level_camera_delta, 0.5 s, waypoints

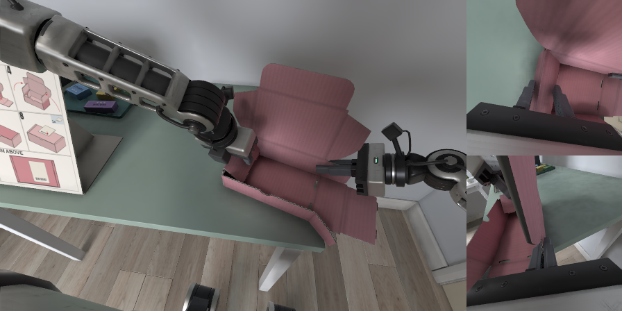R 212 397 297, -81 46 37, 42 0 91, 2. L 16 382 316, 31 91 28, 88 -16 -46, 36. Base. Head 12 50. Camera 432, 0 77 64, 100 0 0

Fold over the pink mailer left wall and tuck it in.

R497502500500499500498 L504515521541490500484 B500500500 E500500
